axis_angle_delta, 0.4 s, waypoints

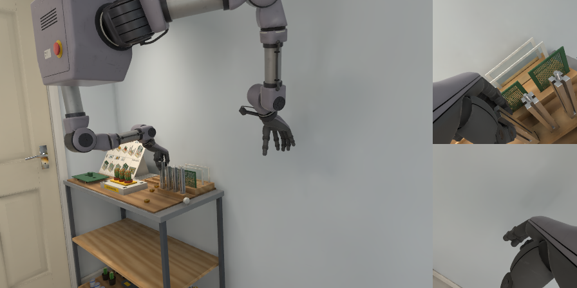R 487 -386 280, 0 0 -100, 100 0 0, 96, tips 15 -12 123, 26 105 124, 5 106 125, -16 106 122, -40 102 103. L 460 247 141, 0 0 -100, -100 1 0, 14, tips 15 -33 124, 22 -62 125, 5 -62 125, -11 -40 62, -27 -38 56. Base. Camera -399 -882 453, 75 65 -14, 65 -76 -4

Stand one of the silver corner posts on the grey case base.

right position: 0.0 0.0 0.0
left position: 0.0 0.0 1.6; rotation: -0.19 0.98 -0.03 0.1; gripper: 0.0; thumb: 0.3 -2.2 -0.8; index: -0.1 1.3 -0.4; middle: 0.0 1.1 -0.4; ring: 0.0 -0.1 -0.4; little: 0.0 -0.1 -0.3
